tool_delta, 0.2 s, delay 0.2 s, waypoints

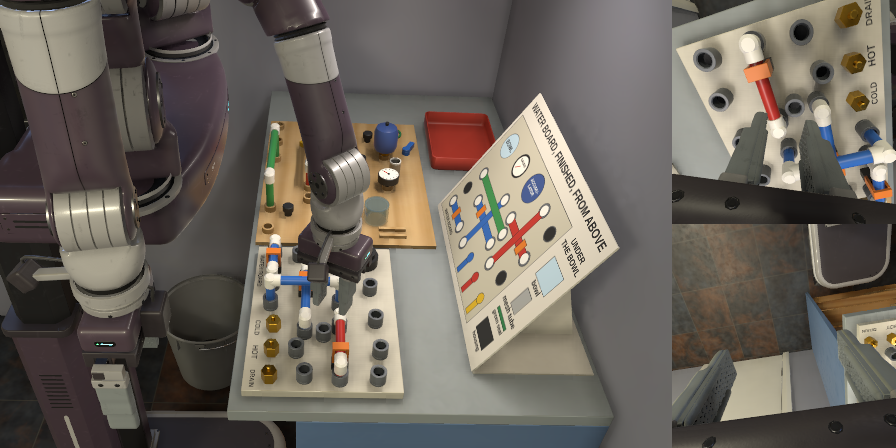R -193 581 447, 0 100 0, -2 0 100, 94. L 21 715 698, 0 100 0, -90 0 44, 32. Base. Camera 828, 2 63 77, 100 -4 0

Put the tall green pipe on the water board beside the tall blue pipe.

R500501500500500500500 L446549490499500583500 B501500500
